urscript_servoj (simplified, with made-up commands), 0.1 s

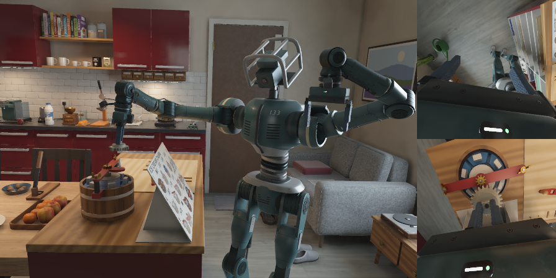R joints 94 40 -68 57 -109 108 62, 591 -384 304, 9 -11 -99, -76 -65 0, 17. L joints 155 67 -117 108 -56 115 -137, 323 340 424, 0 0 -100, 0 -100 0, 110. Torso joints 481. Base. Camera 1314 646 564, -77 -61 -20, -62 78 3
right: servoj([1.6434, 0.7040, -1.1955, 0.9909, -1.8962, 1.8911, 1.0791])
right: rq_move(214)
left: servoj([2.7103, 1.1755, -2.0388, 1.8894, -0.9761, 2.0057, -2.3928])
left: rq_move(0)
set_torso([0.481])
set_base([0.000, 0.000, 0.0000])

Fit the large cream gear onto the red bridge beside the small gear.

right: servoj([1.6195, 0.6828, -1.2010, 0.9798, -1.9040, 1.8595, 1.0967])
right: rq_move(239)
left: servoj([2.7109, 1.1764, -2.0384, 1.8901, -0.9750, 2.0061, -2.3921])
